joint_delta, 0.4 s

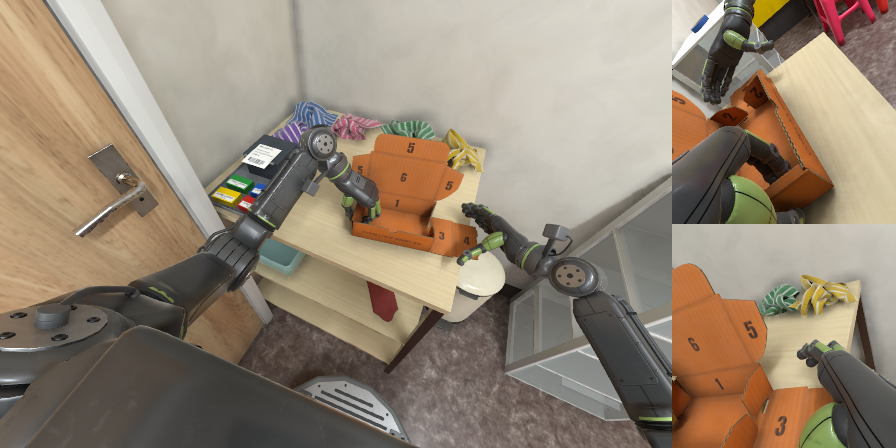R joints 25 39 -31 95 79 -37 34, 535 -116 844, 1 87 -50, 100 -1 0, 96, tips 15 -36 106, 21 130 107, 4 130 108, -13 131 104, -30 124 85. L joints 41 16 -20 80 62 -96 -60, 516 118 820, 2 -1 -100, -5 100 -1, 17, tips 14 -28 125, 23 -59 124, 6 -60 123, -10 -42 53, -23 -42 52. Torso joints 371. Base. Camera 94 25 1334, 59 22 -78, 35 -94 0

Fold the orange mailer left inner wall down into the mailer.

R501483488502466507524500t500500500i500500500r500500500l500501499 L500500500499500500499497t500497499i500501500m500500500r500501500l501500499 B500500500
